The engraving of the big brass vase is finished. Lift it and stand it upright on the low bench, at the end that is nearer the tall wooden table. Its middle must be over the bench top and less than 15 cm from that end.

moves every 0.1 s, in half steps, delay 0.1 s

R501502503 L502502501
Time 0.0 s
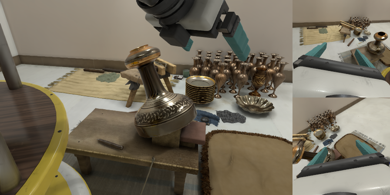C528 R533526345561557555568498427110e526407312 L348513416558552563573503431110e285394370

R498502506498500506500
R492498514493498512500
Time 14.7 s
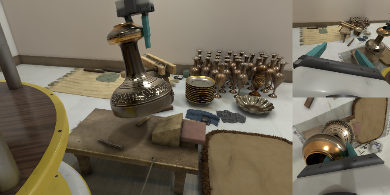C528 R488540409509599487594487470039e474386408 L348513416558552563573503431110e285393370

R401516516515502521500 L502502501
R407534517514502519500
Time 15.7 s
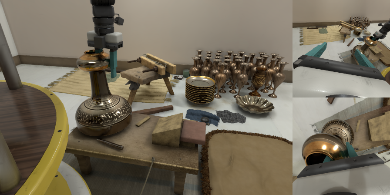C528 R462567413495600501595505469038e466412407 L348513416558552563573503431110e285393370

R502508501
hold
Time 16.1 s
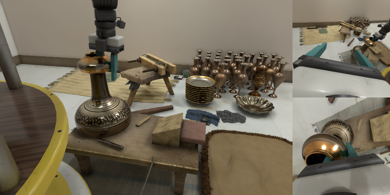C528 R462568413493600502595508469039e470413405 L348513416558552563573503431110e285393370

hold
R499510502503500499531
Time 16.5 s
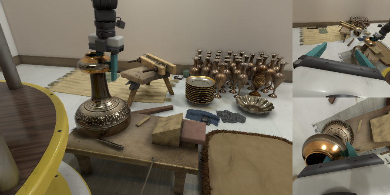C528 R462568413493600503595508469039e469413405 L348513416558552563573503431110e285393370

R501508498
hold
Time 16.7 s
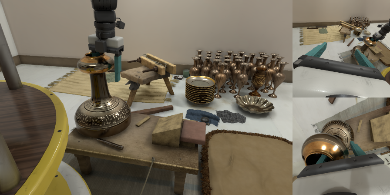C528 R462568413493600503595508469070e468414405 L348513416558552563573503431110e285393370

hold
R500500500
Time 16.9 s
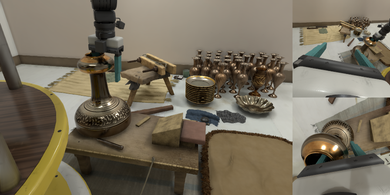C528 R462568413493600503595507469070e468414405 L348513416558552563573503431110e285393370

R502486501
R504466501
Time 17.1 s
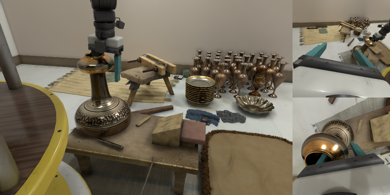C528 R462567413493600503595507469070e468412406 L348513416558552563573503431110e285393370

R506444500
R507430499
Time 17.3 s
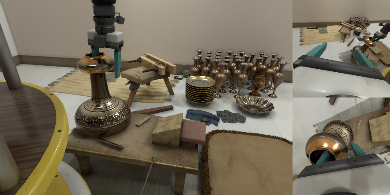C528 R462561413493600503595507469070e467406408 L348513416558552563573503431110e285393370

R507422499
R508420497499500502500e510414508
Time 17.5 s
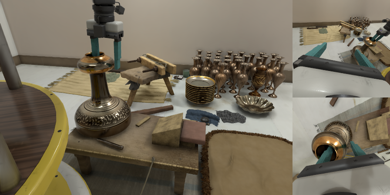C528 R463552413493600503595507469070e467397410 L348513416558552563573503431110e285393370

R508422497507500505500e522418498
R509430493515500510500e532430489
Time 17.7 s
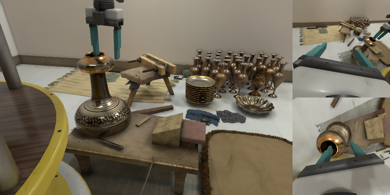C528 R464543412492600506595509469070e470388409 L348513416558552563573503431110e285393370

R512448487523500513500e542452480
R513464479523500513500e551474475
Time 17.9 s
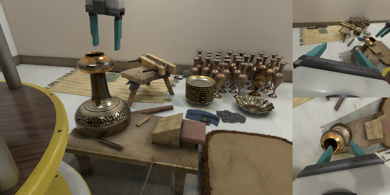C528 R465536411488598514594516470070e475382407 L348513416558552563573503431110e285393370

R514480475520500510500e546490475
R513492477514500508500e536500480
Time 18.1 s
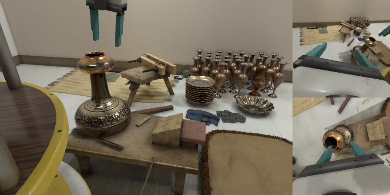C528 R466533409485597520593521471070e478381406 L348513416558552563573503431110e285393370

R508500486e520502488
R503504497e503500497
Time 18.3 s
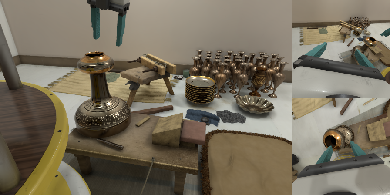C528 R467532406482595524593524472070e483382402 L348513416558552563573503431110e285394370

hold
hold
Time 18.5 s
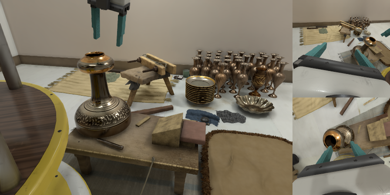C528 R467533406482595524593524472070e483382402 L348513416558552563573503431110e285394370

hold
hold
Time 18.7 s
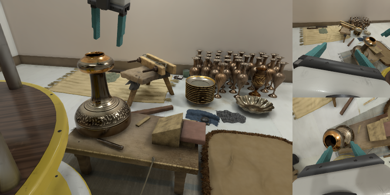C528 R467533406482595524593524472070e483382402 L348513416558552563573503431110e285394370

hold
hold
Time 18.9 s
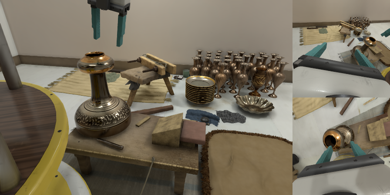C528 R467533406482595524593524472070e483382402 L348513416558552563573503431110e285394370

hold
hold
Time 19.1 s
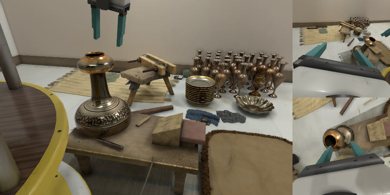C528 R467533406482595524593524472070e483382402 L348513416558552563573503431110e285394370

done
